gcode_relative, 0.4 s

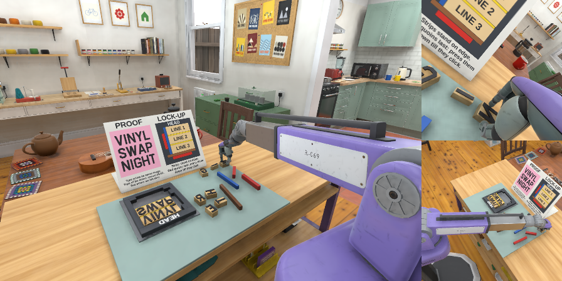R 812 -98 38, 0 0 -100, 99 14 0, 14, tips 15 25 122, 15 71 123, 6 37 87, -8 32 78, -18 32 70. Base. Camera -33 394 550, 83 -41 -38, -43 -90 1

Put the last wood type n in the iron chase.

G91 G1 X0.3 Y-0.5 Z-4.5 A0.0 B0.0 C0.0 S0.0
M100 (thumb) 0.5 3.3 -1.1
M100 (index) 0.3 -6.2 -1.3
M100 (middle) 0.0 -0.5 -1.3
M100 (ring) 0.0 -0.5 -1.8
M100 (little) 1.1 0.0 -0.7
